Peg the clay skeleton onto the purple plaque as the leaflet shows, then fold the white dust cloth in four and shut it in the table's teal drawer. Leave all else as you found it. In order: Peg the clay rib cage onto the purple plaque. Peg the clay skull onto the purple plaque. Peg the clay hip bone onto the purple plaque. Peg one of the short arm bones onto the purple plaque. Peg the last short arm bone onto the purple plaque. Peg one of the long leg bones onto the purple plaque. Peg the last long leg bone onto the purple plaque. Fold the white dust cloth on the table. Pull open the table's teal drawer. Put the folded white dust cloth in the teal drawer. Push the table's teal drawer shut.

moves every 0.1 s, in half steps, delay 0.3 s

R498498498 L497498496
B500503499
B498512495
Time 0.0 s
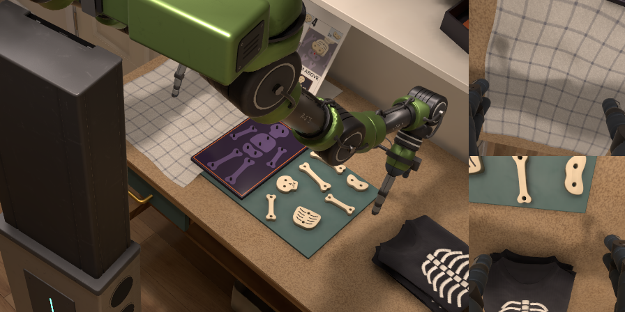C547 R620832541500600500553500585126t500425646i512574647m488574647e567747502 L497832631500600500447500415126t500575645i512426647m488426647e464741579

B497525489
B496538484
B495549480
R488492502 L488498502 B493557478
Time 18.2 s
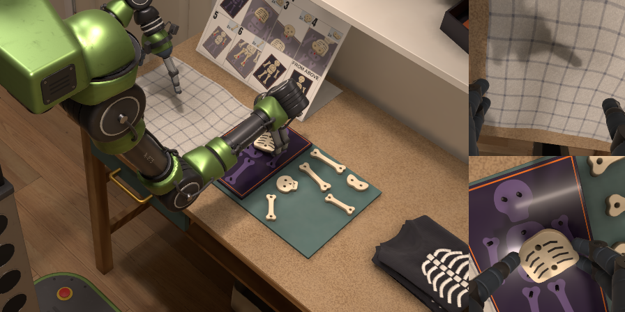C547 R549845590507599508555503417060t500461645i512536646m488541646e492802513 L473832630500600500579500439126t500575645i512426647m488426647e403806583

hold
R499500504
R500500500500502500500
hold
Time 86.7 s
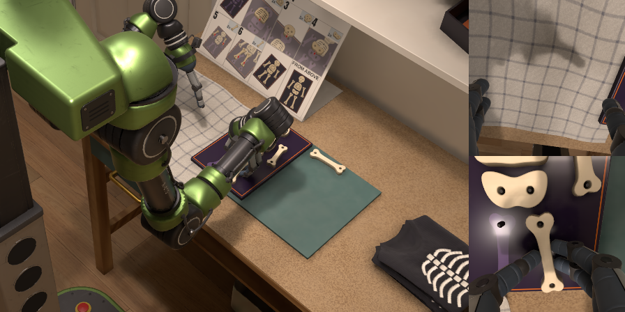C547 R532851570500600500577500437013t500485645i512513647m488515647e493808492 L489832618500600499579500439126t500575645i512426647m488426647e419806571

R536450508500526500500m500501500
R557466512500542500500i500501500
R572486515500552500500
R581496518500558498500
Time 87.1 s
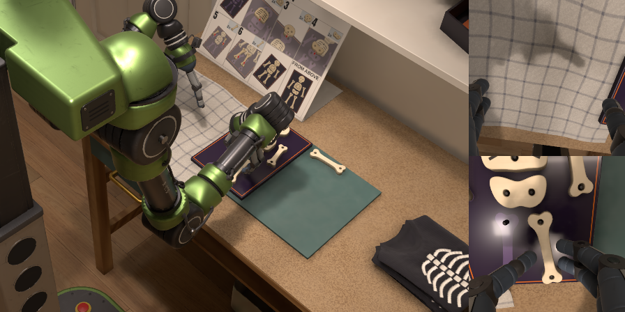C547 R533845570500600500576500435024t500479645i512520647m488520647e493808493 L489832618500600500579500439126t500575645i512426647m488426647e419806571

R583502517500560498500
R583504517500560498500
R583504517502560498500
R581504518502558498500
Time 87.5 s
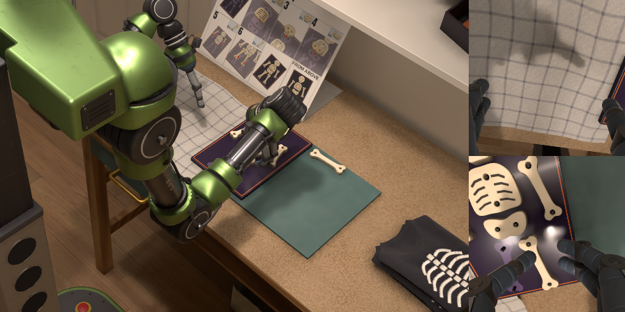C547 R543842572499600499557500418025t500479645i512520647m488520647e498807495 L489832618500600499579500439126t500575645i512426647m488426647e419806571

R583502517502558498500
R581504518502558498500
R583504519502560498500
R581504518500560498500
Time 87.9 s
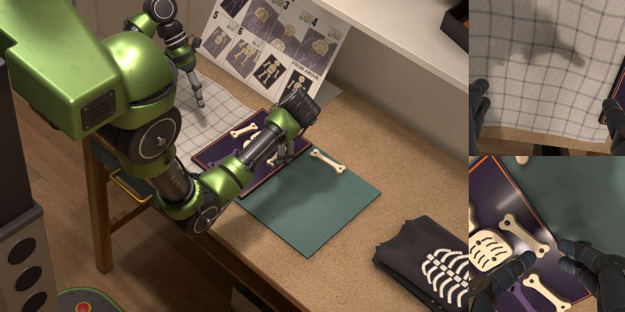C547 R556842576500600499527499404025t500479645i512520647m488520647e502805498 L489832618500600500579500439126t500575645i512426647m488426647e419806571

R583502517500560498500
R581502518500560500500
R581504518502558498500
R579504518502556498500
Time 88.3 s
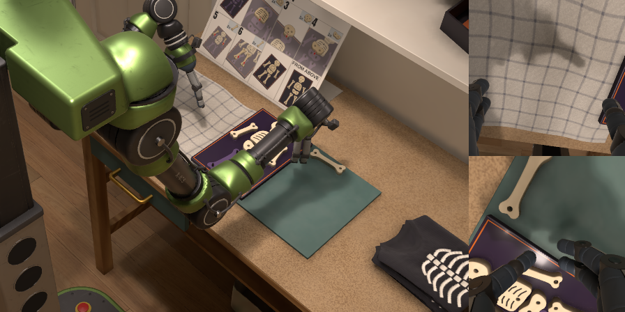C547 R570843579500600499495499400025t500479645i512520647m488520647e508802502 L489832618500600500579500439126t500575645i512426647m488426647e419806571

R564502515502546498500
R549500511502536498500
R527498505500522498500
R513498502
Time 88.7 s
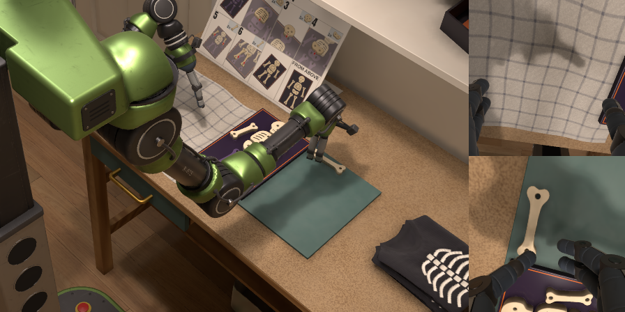C547 R583844582499600499463499407025t500479645i512520647m488520647e514797507 L489832618500600500579500439126t500575645i512426647m488426647e419806571

hold
hold
hold
R498512498
